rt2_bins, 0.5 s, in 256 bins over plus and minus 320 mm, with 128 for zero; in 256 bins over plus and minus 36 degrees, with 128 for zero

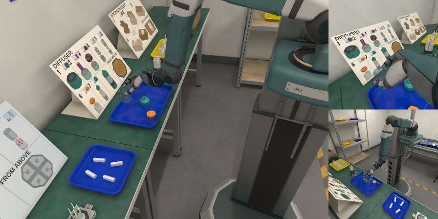R 66 -644 142, 52 -63 -58, -77 -64 0, 25, tips 15 19 124, 15 75 125, 6 44 63. Base. Camera 757 -87 758, -67 -36 -65, -44 90 -5

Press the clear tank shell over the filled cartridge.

0 128 128 128 128 128 128 229 128 128 128 128 128 128 128 128 128 88 126 146
